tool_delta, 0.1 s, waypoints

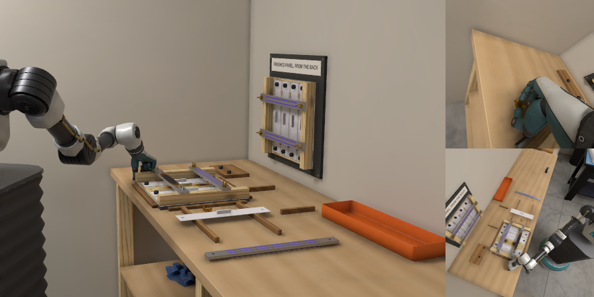R -303 513 2122, 0 100 0, 40 0 92, 9, tips 18 30 107, 18 62 108, 6 44 64, -10 42 56, -22 42 51. Base. Camera 509, 0 18 98, 100 -1 0

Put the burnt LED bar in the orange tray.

R500500498500500500499t500500501i500501500m500498507r500498506l501497505 B500500500
